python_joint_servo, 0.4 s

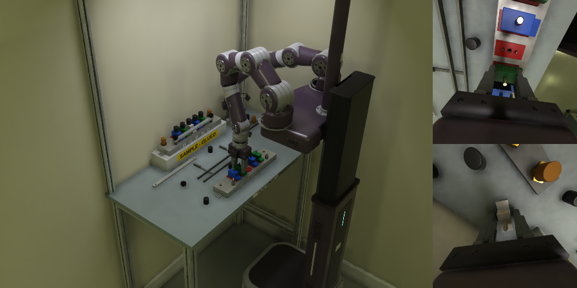R joints 1 93 13 30 0 44 -57, 574 -196 24, -1 1 -100, -83 56 1, 38. L joints -12 51 48 105 0 -24 102, 256 149 60, 0 0 -100, -100 0 0, 41. Torso joints 932. Base. Camera -790 1575 1382, 53 -64 -56, -77 -64 0
right.servo_j([0.016, 1.619, 0.234, 0.524, 0.008, 0.772, -1.002])
right.gripper.move(0.038)
left.servo_j([-0.203, 0.892, 0.836, 1.832, 0.003, -0.425, 1.775])
left.gripper.move(0.041)
torso.move(0.932)
base.move(0.000, 0.000, 0.000)

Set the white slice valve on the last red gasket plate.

right.servo_j([0.016, 1.628, 0.226, 0.518, 0.008, 0.780, -1.002])
right.gripper.move(0.000)
left.servo_j([-0.198, 0.897, 0.841, 1.828, -0.010, -0.436, 1.781])
left.gripper.move(0.056)
